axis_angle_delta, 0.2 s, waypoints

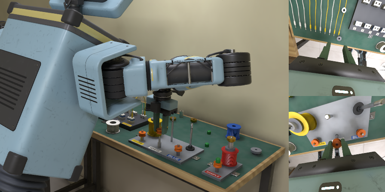R 363 -176 84, 0 0 -100, 2 -100 0, 27. L 360 365 161, -1 0 -100, 0 -100 0, 39. Base. Camera -593 -968 605, 70 64 -30, 68 -73 3

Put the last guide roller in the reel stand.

right position: 0.0 0.0 -1.3; rotation: 0.44 -0.83 -0.34 0.1; gripper: 0.1
left rotation: -0.10 -0.99 -0.03 0.1
base: 0.0 0.0 0.0
